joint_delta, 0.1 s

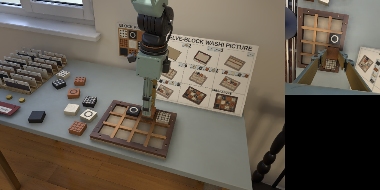R joints 13 48 98 1 35 -104, 817 -176 74, -1 1 -100, 100 1 -1, 49. Torso joints 143. Camera 193 -326 614, 77 22 -60, 30 -96 3

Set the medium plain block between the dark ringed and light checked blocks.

R497501504491490510491
